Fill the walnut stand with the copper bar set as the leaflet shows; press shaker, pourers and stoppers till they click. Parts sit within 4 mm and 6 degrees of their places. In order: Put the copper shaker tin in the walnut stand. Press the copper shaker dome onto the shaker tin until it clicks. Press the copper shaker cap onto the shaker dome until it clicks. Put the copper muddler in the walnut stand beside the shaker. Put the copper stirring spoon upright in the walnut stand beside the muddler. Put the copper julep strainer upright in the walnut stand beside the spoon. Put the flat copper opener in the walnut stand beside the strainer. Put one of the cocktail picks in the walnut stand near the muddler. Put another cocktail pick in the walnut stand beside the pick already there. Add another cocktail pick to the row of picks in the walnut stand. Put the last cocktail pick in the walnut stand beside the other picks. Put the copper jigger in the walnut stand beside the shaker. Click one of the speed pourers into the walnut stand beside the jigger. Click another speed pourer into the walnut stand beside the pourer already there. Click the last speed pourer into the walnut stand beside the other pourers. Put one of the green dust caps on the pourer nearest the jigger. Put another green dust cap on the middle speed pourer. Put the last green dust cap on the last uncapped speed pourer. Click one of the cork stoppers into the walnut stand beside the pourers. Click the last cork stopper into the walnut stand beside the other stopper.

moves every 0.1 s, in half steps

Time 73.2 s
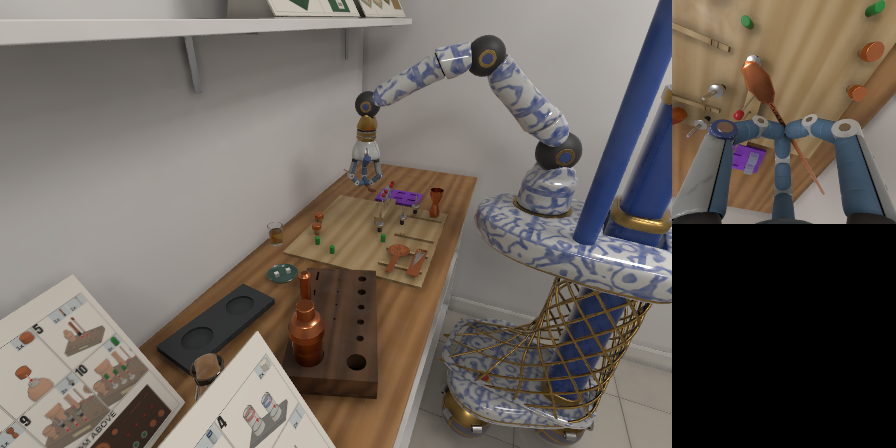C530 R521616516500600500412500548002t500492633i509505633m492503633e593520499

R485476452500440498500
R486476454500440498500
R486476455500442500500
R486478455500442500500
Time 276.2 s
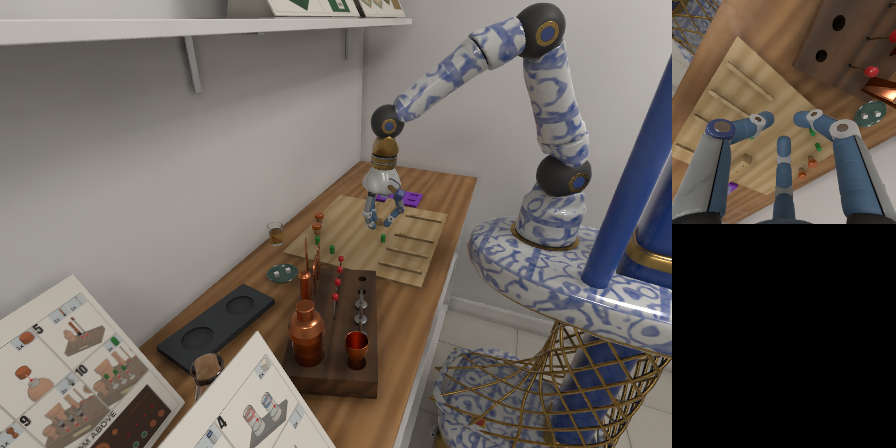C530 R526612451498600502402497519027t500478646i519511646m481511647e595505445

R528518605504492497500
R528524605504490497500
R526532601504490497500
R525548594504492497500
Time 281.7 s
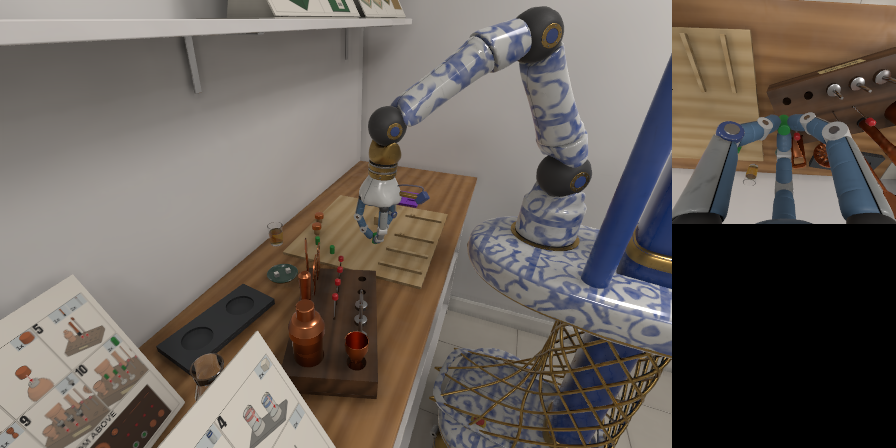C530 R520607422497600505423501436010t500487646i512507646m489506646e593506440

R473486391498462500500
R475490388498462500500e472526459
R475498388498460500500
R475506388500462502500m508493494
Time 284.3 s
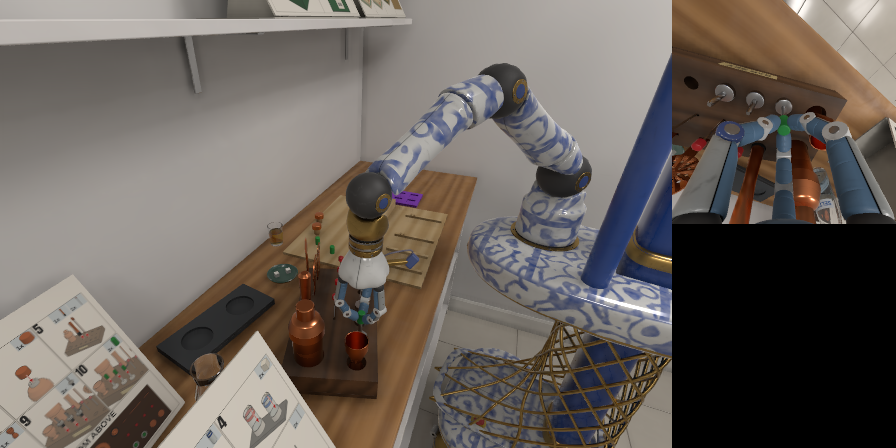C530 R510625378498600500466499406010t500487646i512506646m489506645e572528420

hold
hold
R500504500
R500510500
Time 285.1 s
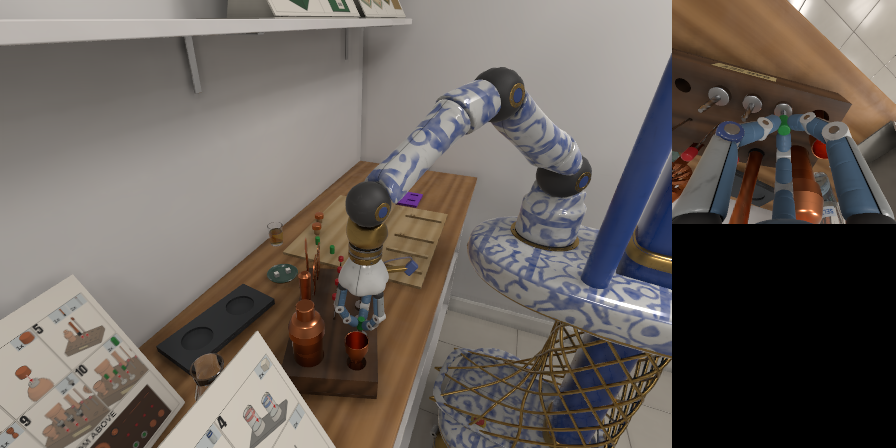C530 R510629378498600500466499406010t500487646i512506646m489506646e571530420

hold
hold
Rt500506497i493496496m506495496
Rt500502499i498499499m502498499
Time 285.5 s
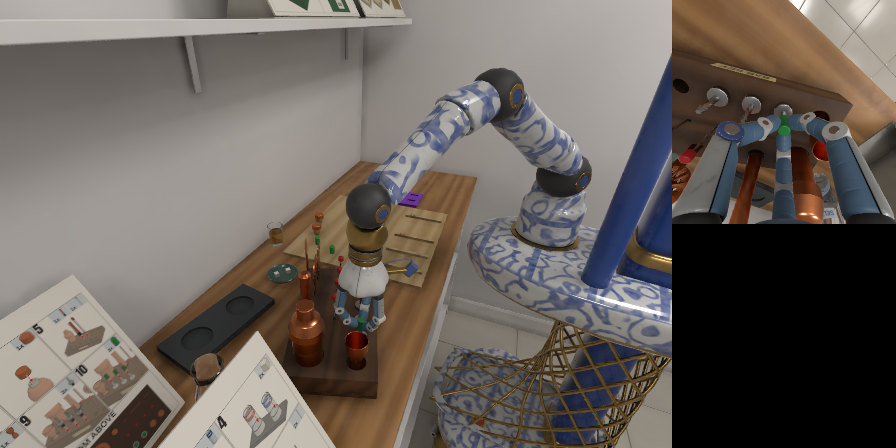C530 R510629378498600500466499406010t500487646i512506646m489506646e571530420

Rt500499500i501500500m499500500
Rt500499500i501501500m499501500
Rt500498500i502501500m498501500
Rt500498500i502501500m498501500
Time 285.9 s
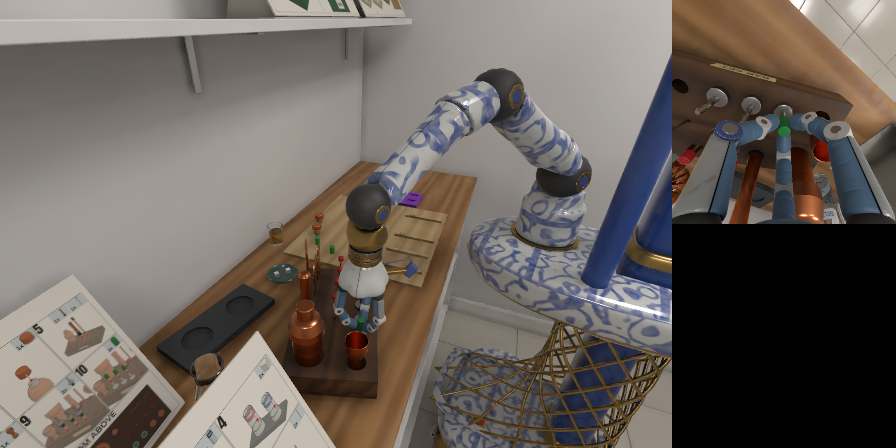C530 R510629378498600500466499406013t500485646i513507646m487507646e571530420

Rt500497500i503501500m498501500
Ri502501500m498502500
Rt500498500m498502500
Ri501501501m498502501
Rt500499501
hold
Rt500499500
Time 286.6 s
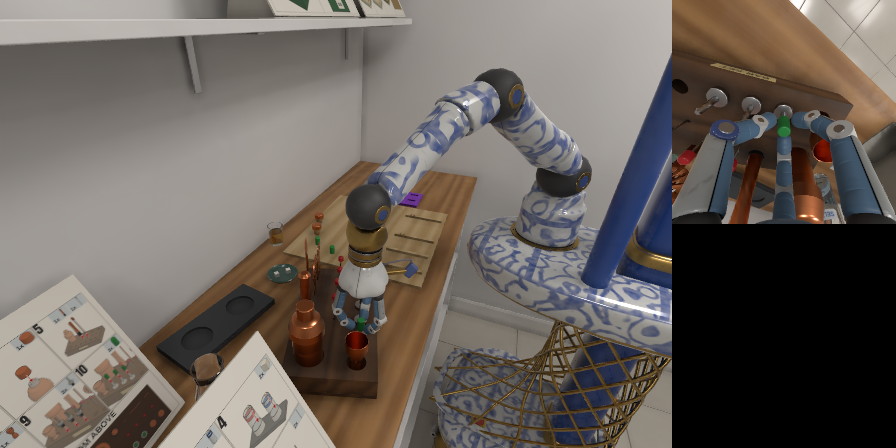C530 R510629378498600500466499406021t500481647i516509647m484510647e571530420

R500498502t500497500i502501500m498501500
R500486502i502502500m497501500
R501468504
R504442518
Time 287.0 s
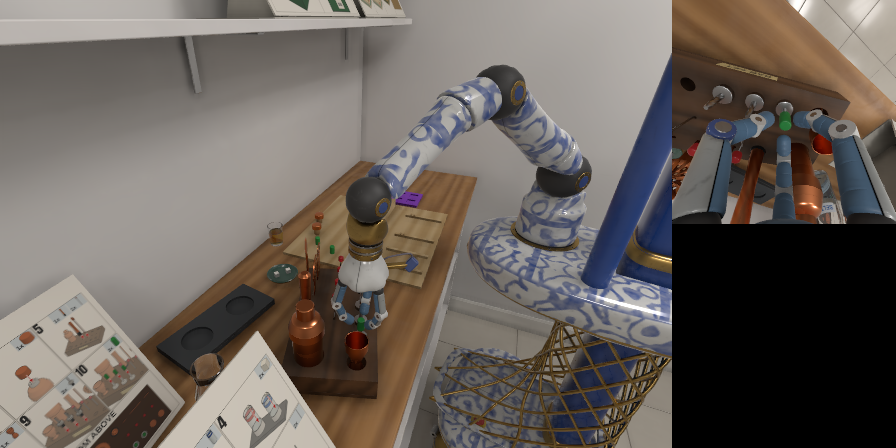C530 R510625379498600500466499406027t500479647i518511647m481511647e572529420

R507426537502502500500i501500500
R511430567502504500500
R512444591502506500500
R511458608502508498500
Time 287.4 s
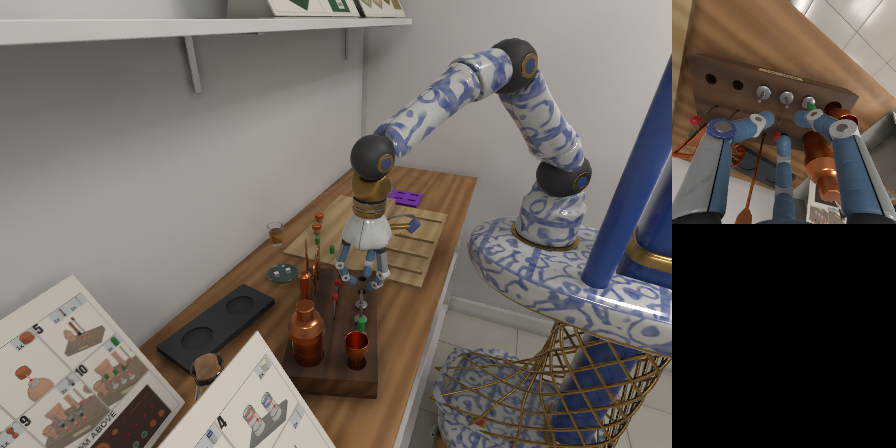C530 R512612394498600501463500407027t500478647i519511647m481511647e578519429

R505470612502508498500
R499482615502508498500
R496486616504508497500
R490492616504508499500
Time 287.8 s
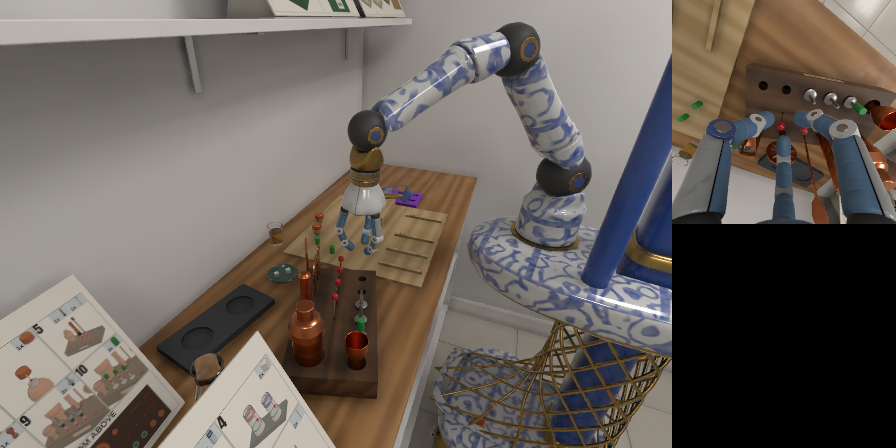C530 R512608418499600502458501409027t500478647i519511647m481511647e583513439

R485498615502508500500
R479502614502508500500
R473506613502508500500
R467512611504508499500e476518530
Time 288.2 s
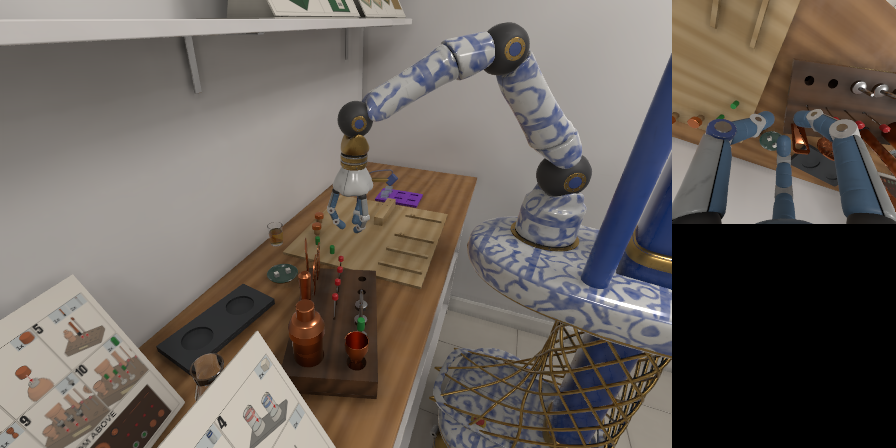C530 R507608441499600502453502412027t500478647i519511647m481511647e582513448

R462516610504508499500e470526528
R458522605502508500500e462534533
R453526601502508500500
R449532598502508500500
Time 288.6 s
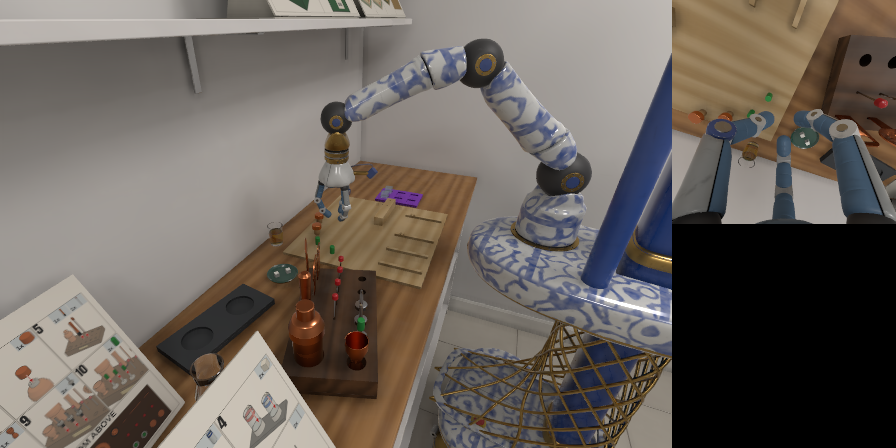C530 R497613463501600504448504415027t500478647i519511647m481511647e574520455

R446540592502508502500
R445550584502508502500
R448560576502506502500
R459566556502504502500
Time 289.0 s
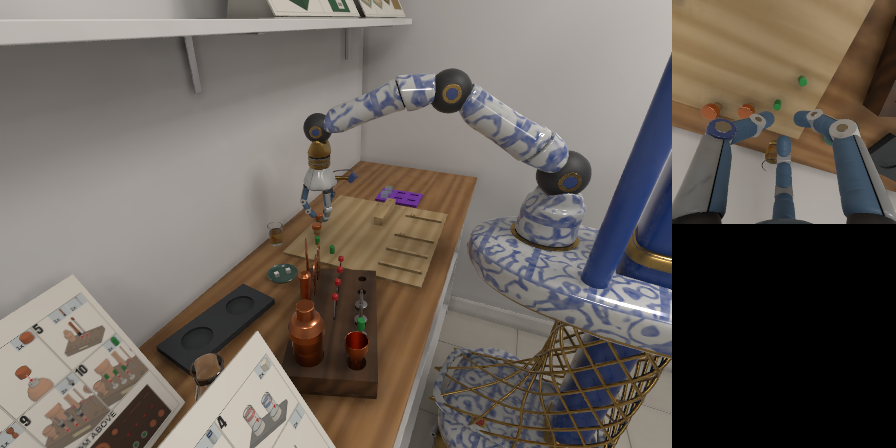C530 R486624480501600505444504417027t500478647i519511647m481511647e563535463

R474566534
R488550514
R495534505
R498516500
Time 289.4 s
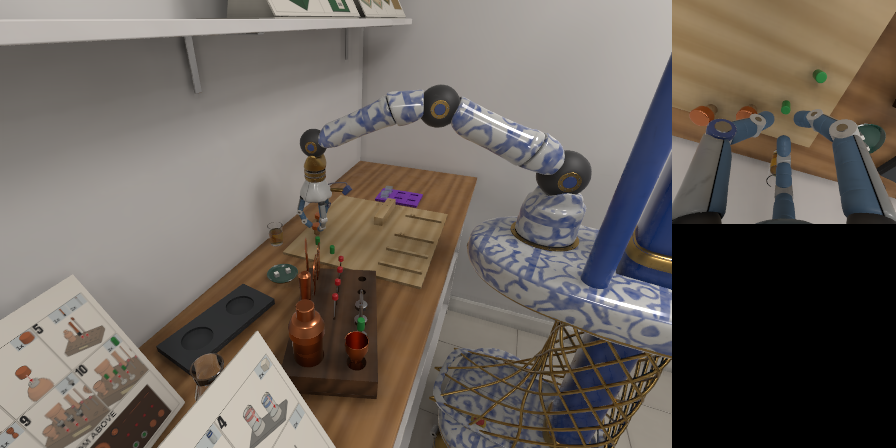C530 R484634484501600505443505418027t500478647i519511647m481511647e559544466

hold
hold
hold
hold
R500508500
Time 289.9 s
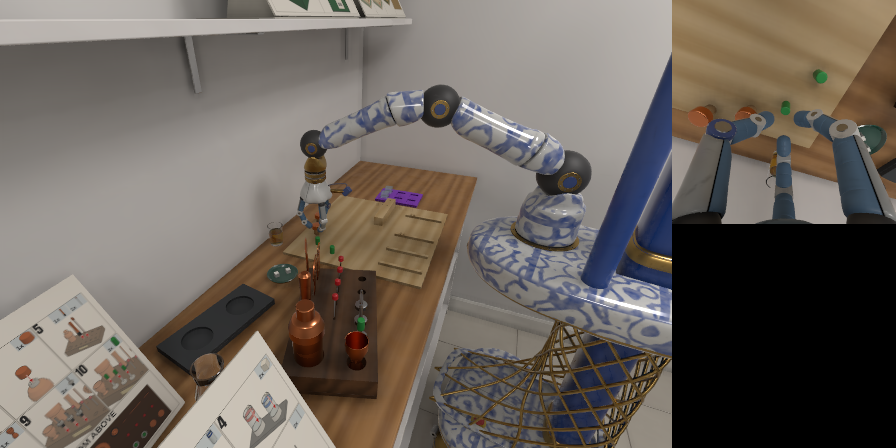C530 R484634483500600505443505418027t500478647i519511647m481511647e559544466

R500516498
R500526498
R500530500
R500532500
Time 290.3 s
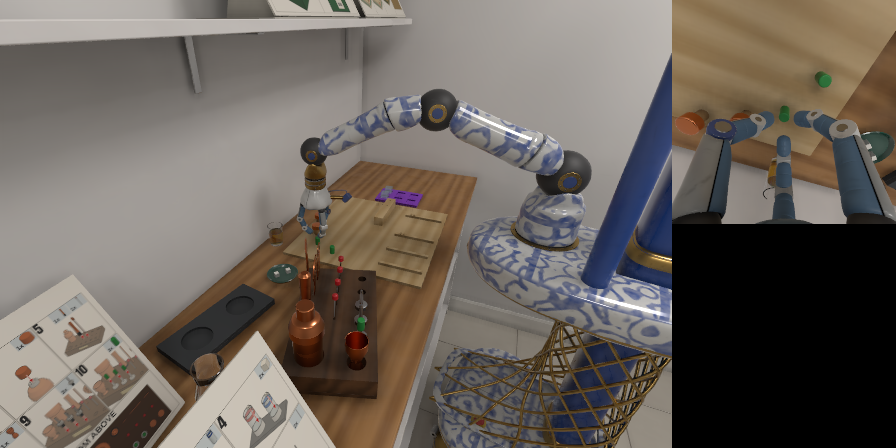C530 R484640483501600505443505418027t500478647i519511647m481511647e558546466

R500532500
R500528500
R500522500
R500512500
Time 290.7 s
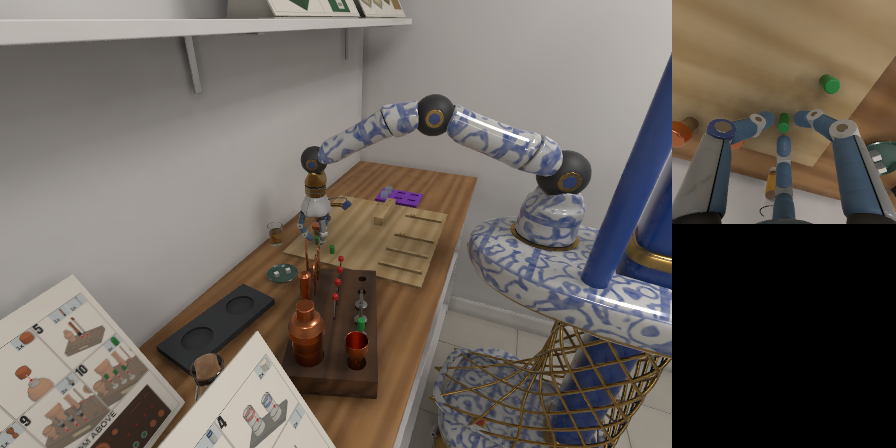C530 R484646483501600505443505418027t500478647i519511647m481511647e557549466

hold
hold
Rt500503500i497498500m503499500
Rt500505500i495497500m505498500
Rt500505500
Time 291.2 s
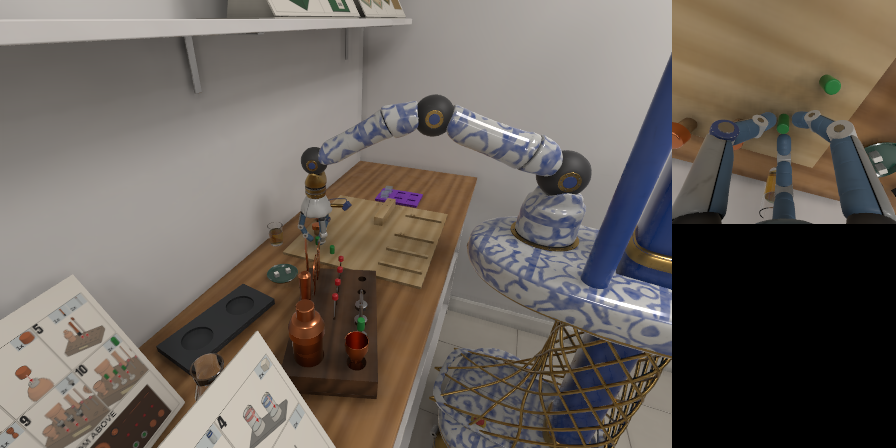C530 R484646483500600505443505418021t500482647i516509647m484510647e556549466

Rt500505500i495497500m505497500
Rt500505500i495497500m505497500
Rt500505500i495497500m505497500
Rm503498500
Rt500503498i495497497m505497497
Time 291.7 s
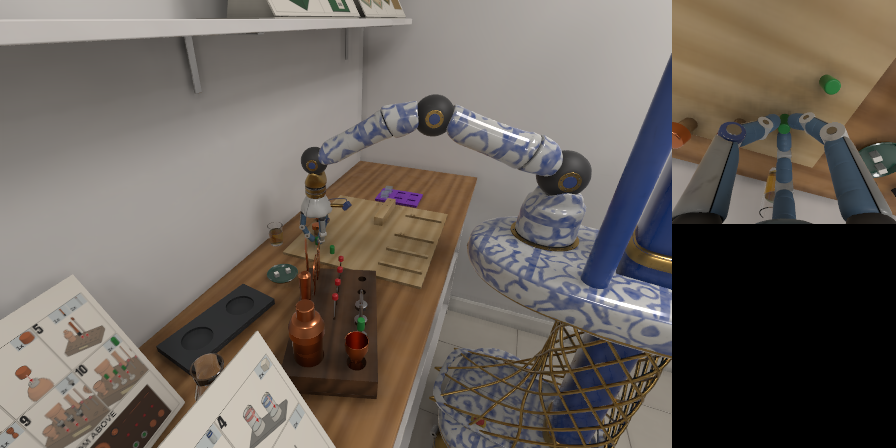C530 R484646483500600505443505418012t500486647i512507648m488507648e556549466

Rt500506496i491495494m509495494
Rt500509495i488493492m512493492
hold
Ri489494494m510494494
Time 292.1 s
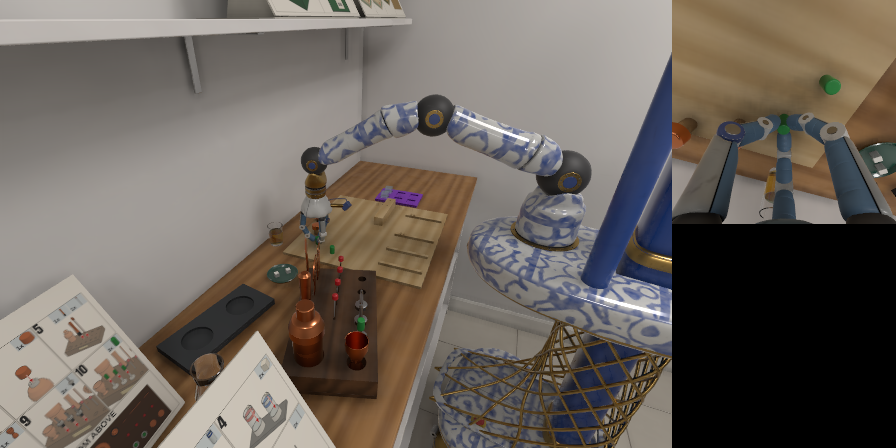C530 R484646483500600505443505418009t500487646i511506646m489506646e556549466

hold
hold
R502484500
R501466496
R506440481500498500500
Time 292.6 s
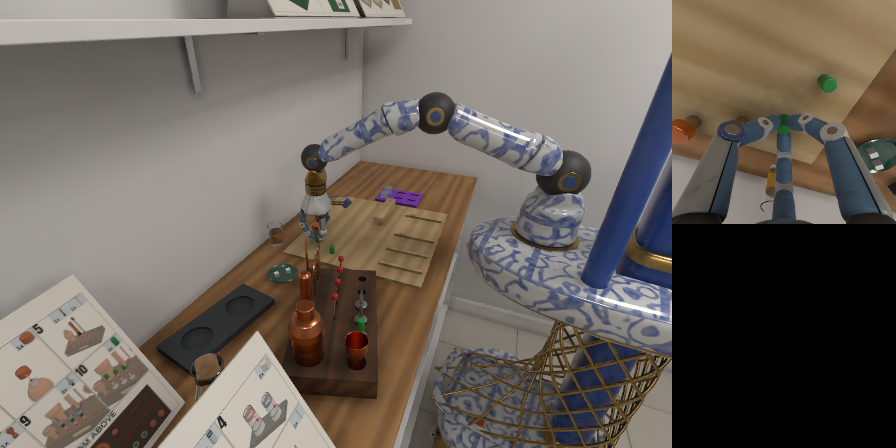C530 R484642483500600505443505418009t500487646i511506646m489506646e557547466

R511420464500494500500
R518414443500490500500
R522420424500488500500
R524430410500486498500
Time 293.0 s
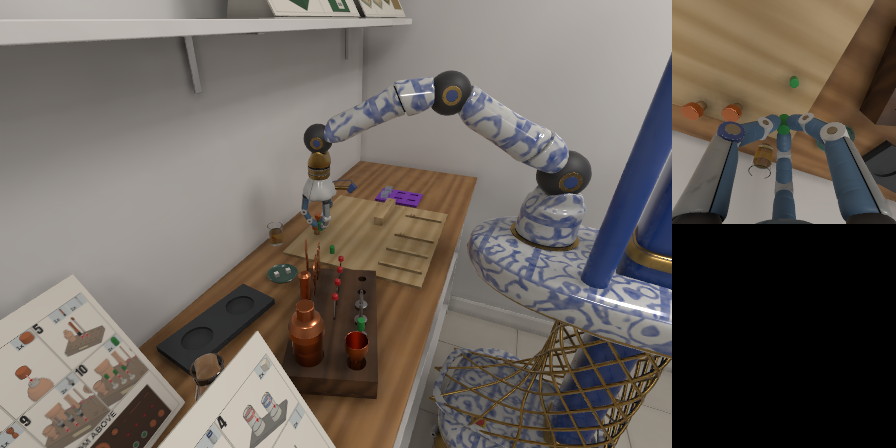C530 R487626472499600506448504414009t500487646i511506646m489506646e563534460

R527440403500486498500
R529448401500484498500
R530452397500484498500
R530458395498484498500
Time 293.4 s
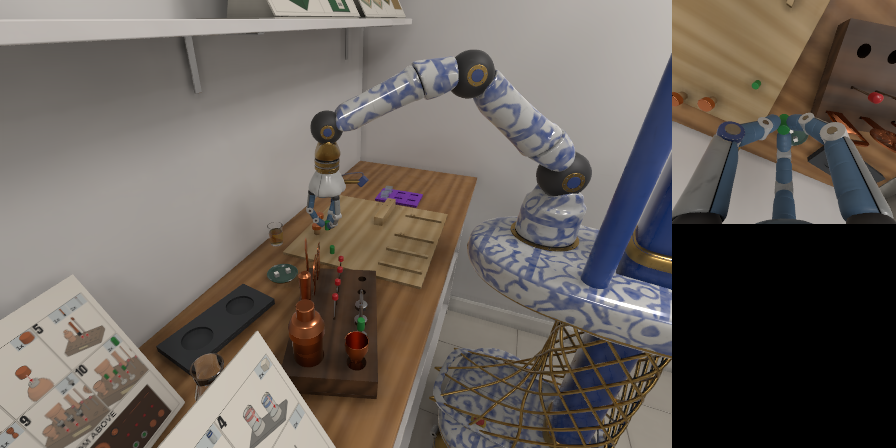C530 R492616454499600506457505410009t500487646i511506646m489506646e570524451

R530464395498484500500
R530468393500482500500
R532472391500482498500
R532478391500482498500
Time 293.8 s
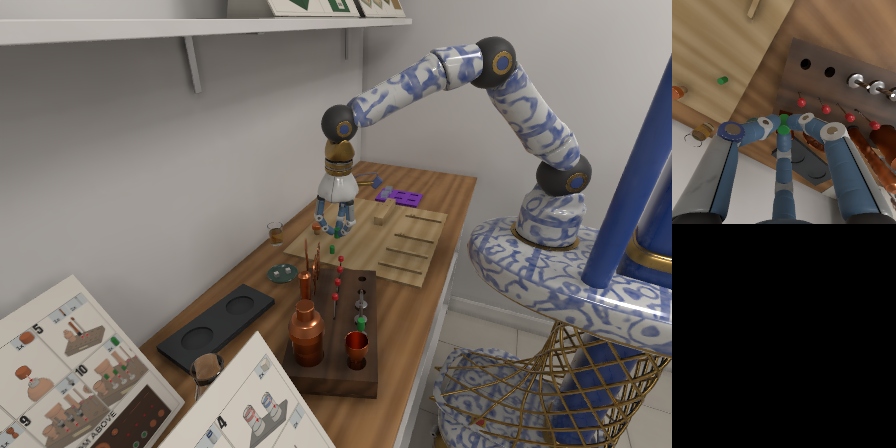C530 R499608429498600506470505405009t500487646i511506646m489506646e576518443

R532484391500482498500
R531492389500482500500
R531502389498482500500
R530516395498484498500e502508453
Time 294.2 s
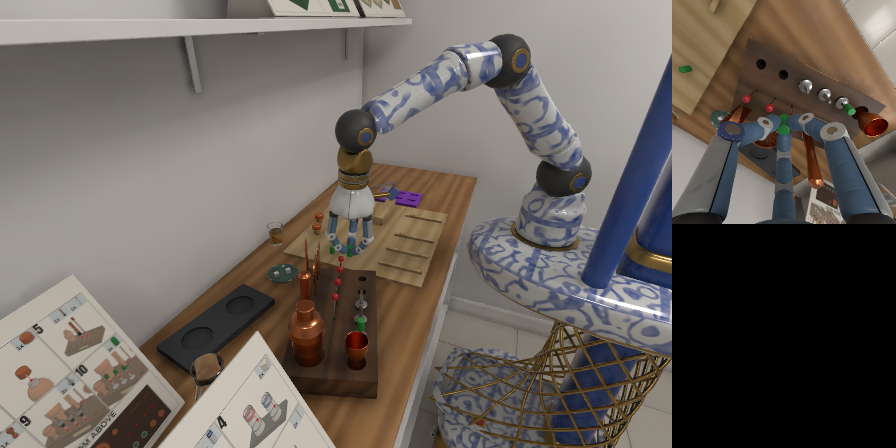C530 R506606406498600505483505402009t500487646i511506646m489506646e578517435

R527532403498486498500
R520550427500488500500
R512558456500492500500i490494495m509494495
R505548479
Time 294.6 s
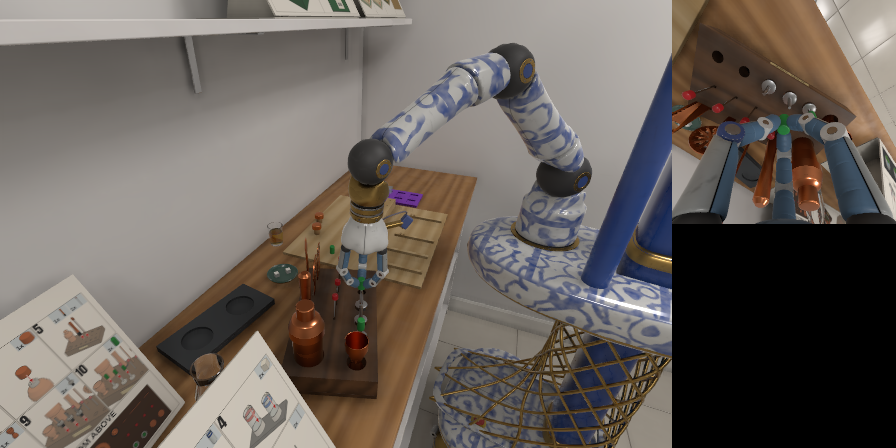C530 R511615390498600505491505401010t500487646i511506646m489506646e576521426

R501532494
R502516500
hold
hold
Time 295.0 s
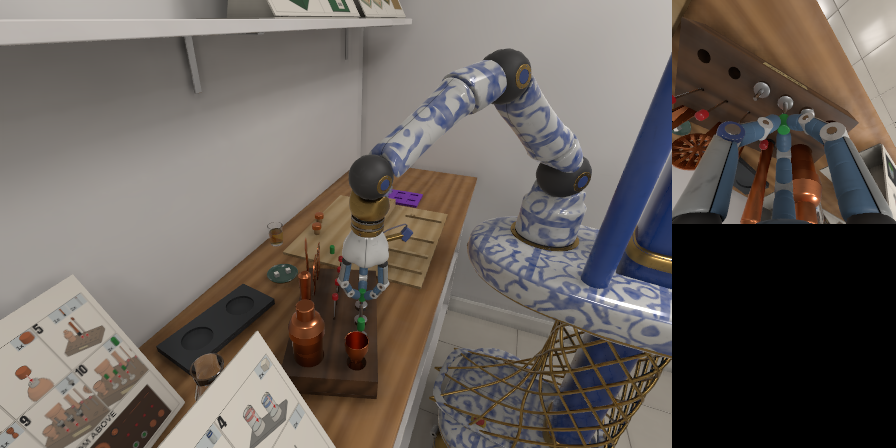C530 R511620389498600505491505400010t500487646i511506647m489506646e575523426

hold
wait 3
R498504502498500502500
R498508502495500505500t500509495i490493494
R498510502495500505500
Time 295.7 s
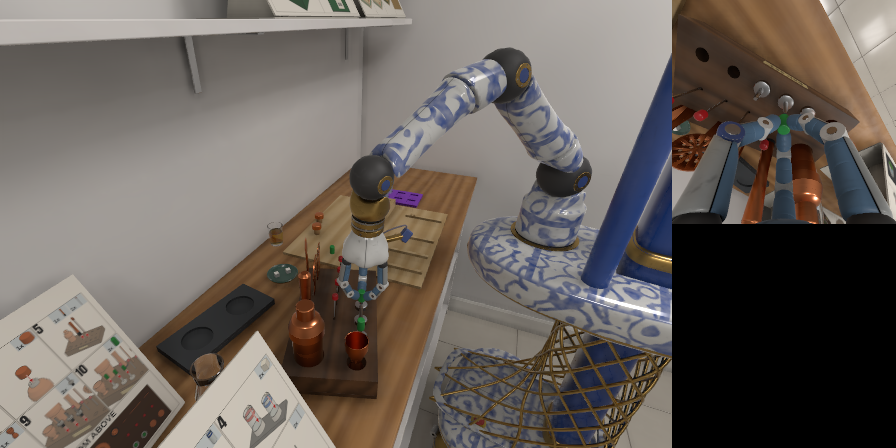C530 R511620390496600503491503400010t500487646i511506647m489506646e576522426

R500514500
R498516500
R500516500
R500512500
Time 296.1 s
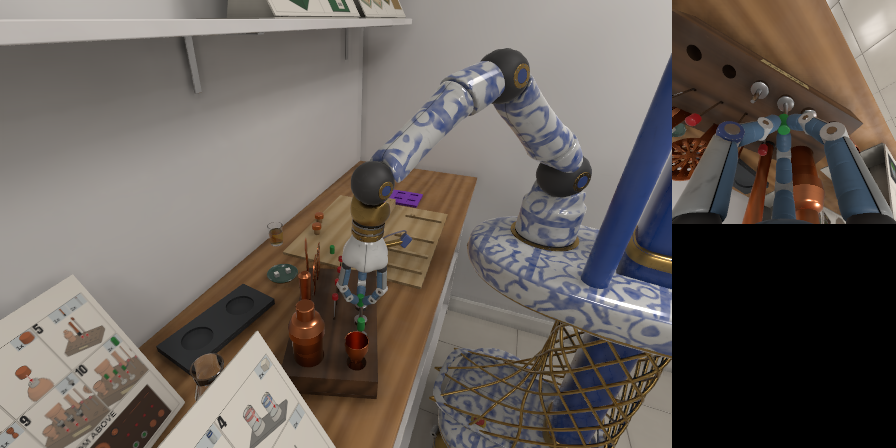C530 R510623390495600502491502400009t500487646i511506647m489506646e575523426

R500508500
R500504500
hold
hold
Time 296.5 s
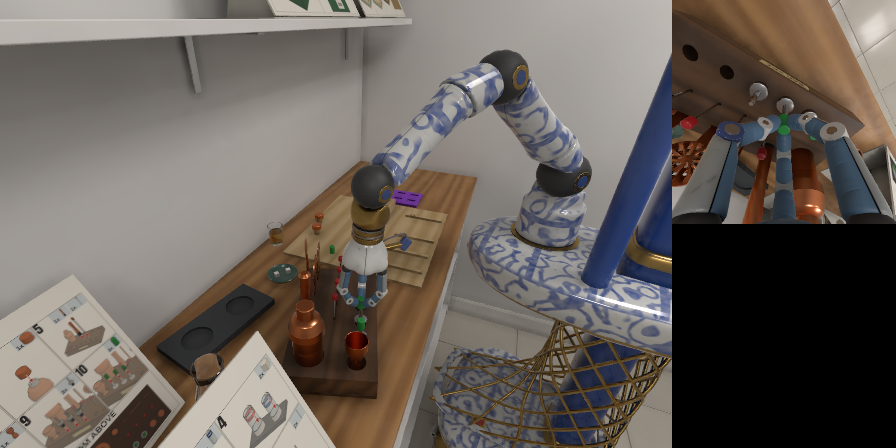C530 R511625389495600502491502400009t500487646i511506647m489506646e575523426

R500506502
R500510502
R500514500
R500516500
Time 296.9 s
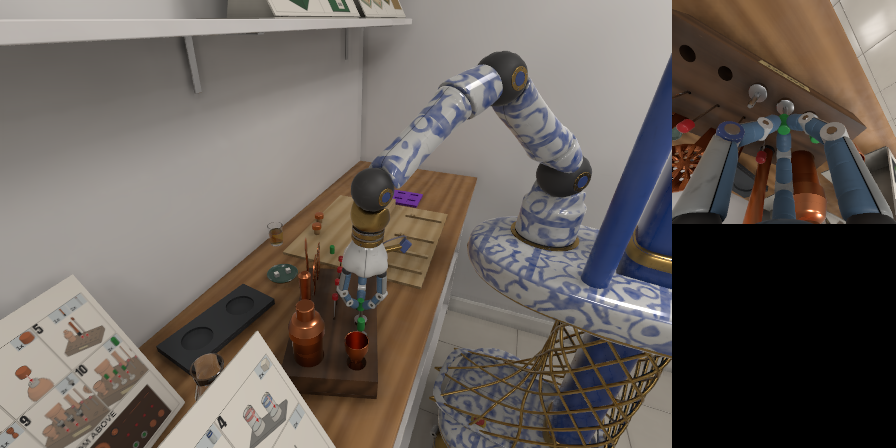C530 R511627390495600502491502400009t500487646i511506647m489506646e574524426

R500516500
R500514500
hold
hold
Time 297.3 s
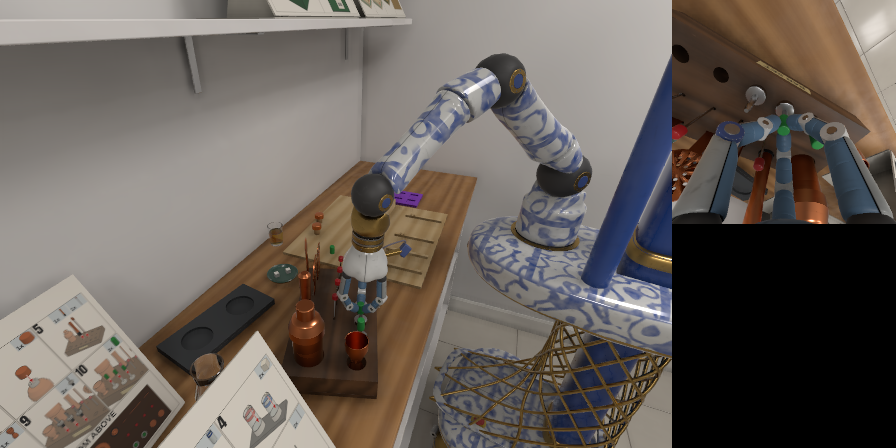C530 R511629390495600502491501400009t500487646i511506646m489506646e573525426

Rt500506497i493495496m507496496
Rt500502499i497498499m502499499
Rt500499500i501500500m499500500
Rt500499500i501501500m499501500
Rt500498500i502501500m498501500
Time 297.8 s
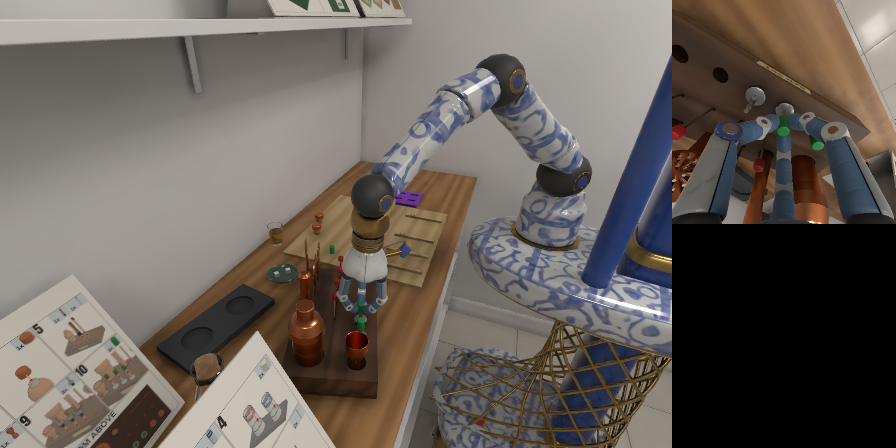C530 R511629390495600502491502400012t500485646i512506647m487507646e573525426

Rt500498500i502501500m498501500
Rt500496500i503502500m497502500
Rt500498500i503502500
Rt500498500
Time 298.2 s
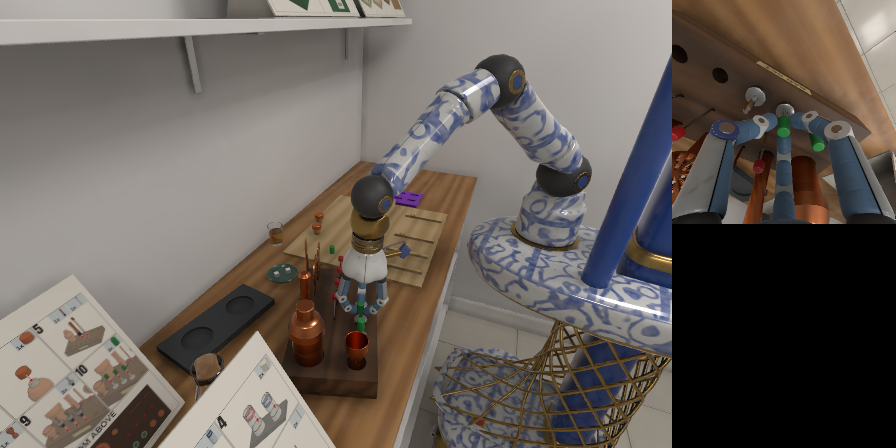C530 R511629390495600502491502400019t500482646i515508647m485509646e573525426

Rm499501500
Ri501501500
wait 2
R500486500t500497500i503502500m497502500
R500468502
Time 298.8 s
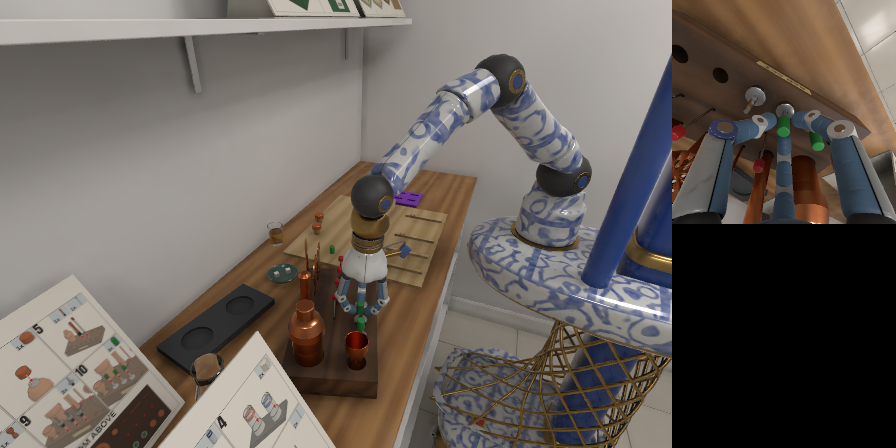C530 R511629390495600502491502400023t500481646i517510647m483510646e573525426

R498444514
R496430529498500500500
R492432558
R487446583
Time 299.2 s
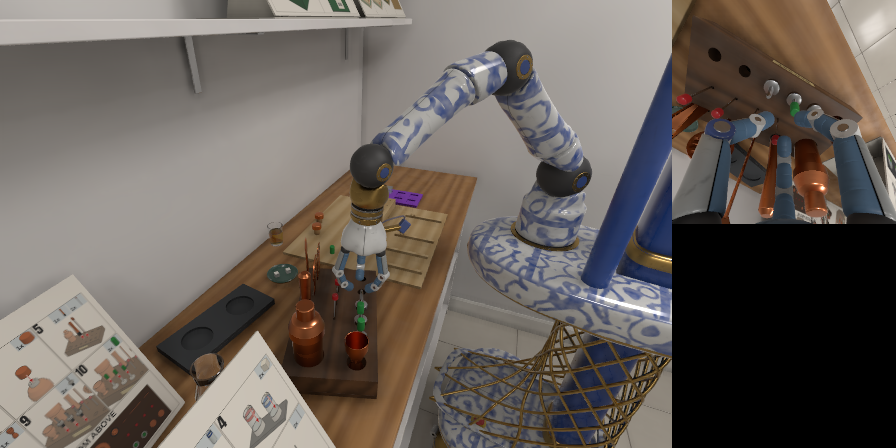C530 R510616396495600501491501400028t500479646i519511647m481511646e578519431

R481464599
R480480606
R481492610498500500500
R481500610
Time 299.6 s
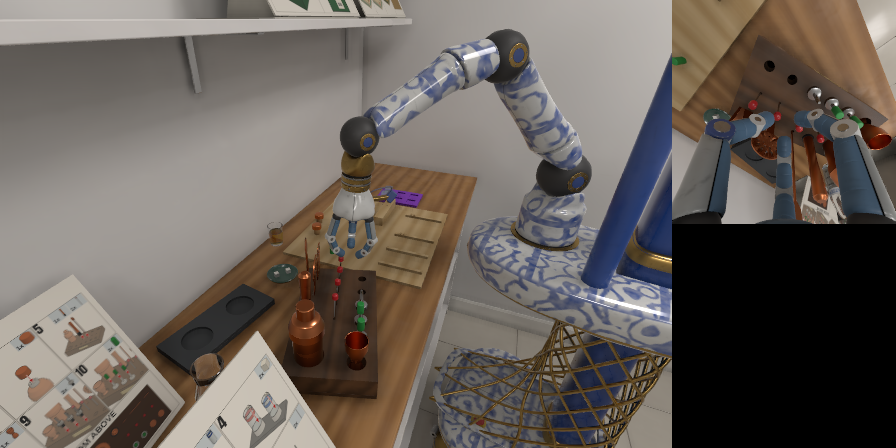C530 R505611417495600500491499400028t500478646i519511647m481511646e579515442

R481508610
R482516605
R482520605500500500500
R480524608
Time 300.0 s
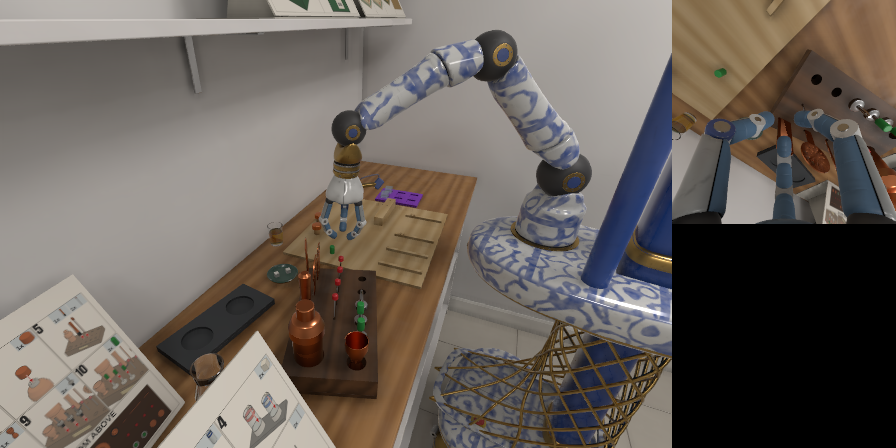C530 R501613440495600499491499400028t500478646i519511647m481511646e578516452

R480530606
R481536601500500500500
R483546597498500500500
R484552589
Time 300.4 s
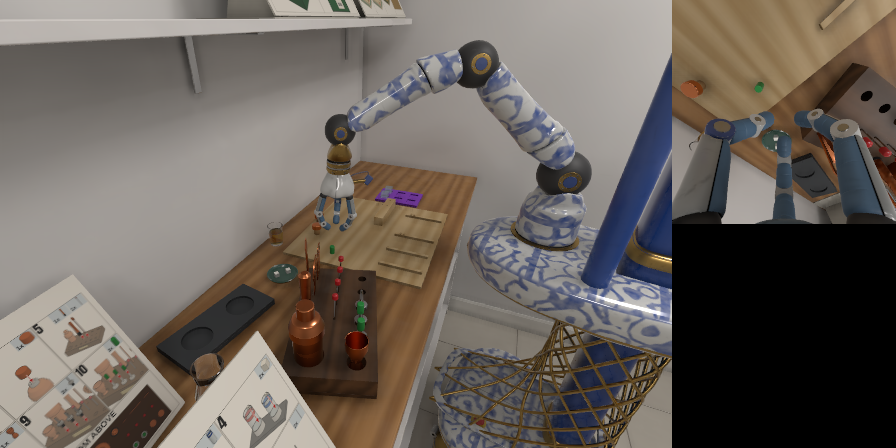C530 R498620459495600498492498400028t500478646i519511647m481511646e573522462

R489558568
R494556543
R497544521
R497528508
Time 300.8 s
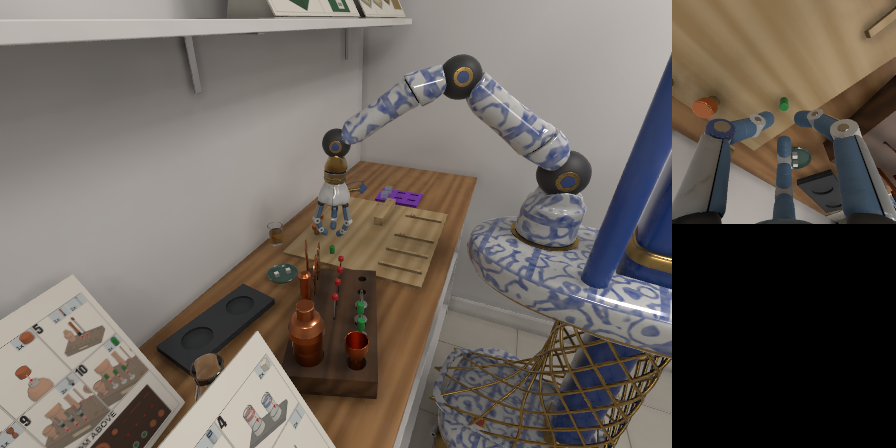C530 R495632471495600497492497400028t500478646i519511647m481511646e569529467

R500514500
hold
hold
hold
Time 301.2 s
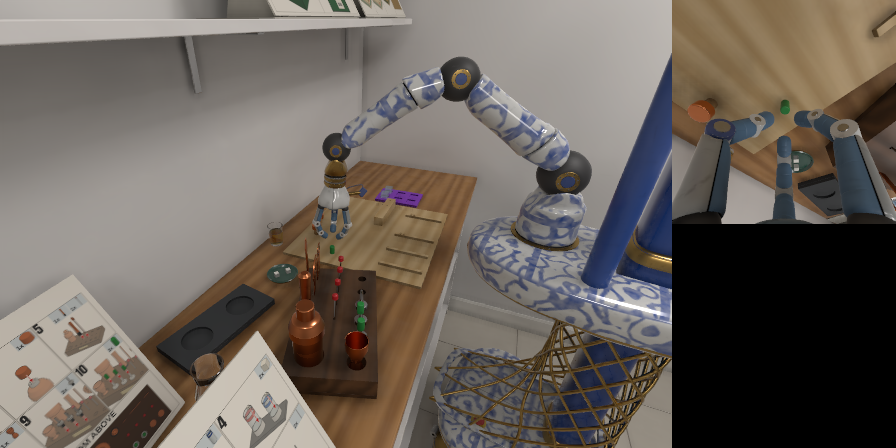C530 R495634471495600498492497400028t500478646i519511647m481511646e568529467

hold
R500508500
R500516498
R499526496
R499532496e487514494
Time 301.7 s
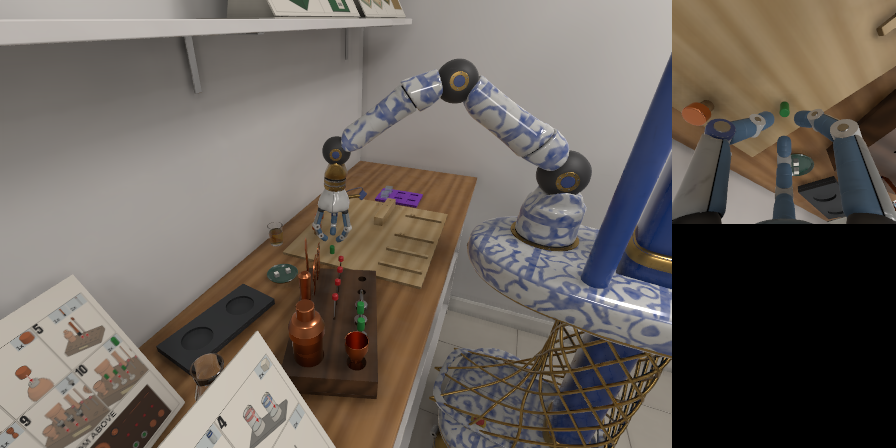C530 R495637471495600498492497400028t500478646i519511647m481511646e567531467

R500534498
R500532500
R502528502
R502520500
